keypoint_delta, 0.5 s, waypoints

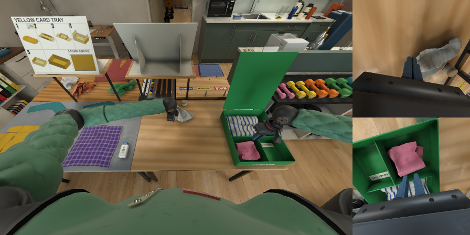R 459 611 322, -7 100 0, -100 -7 0, 15. L -24 701 534, 8 97 25, 17 -26 95, 2. Base. Head 0 52. Camera 764, 0 79 61, 100 0 0

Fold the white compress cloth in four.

R500500500 L460498441508491522509497514 B500500500 E500499
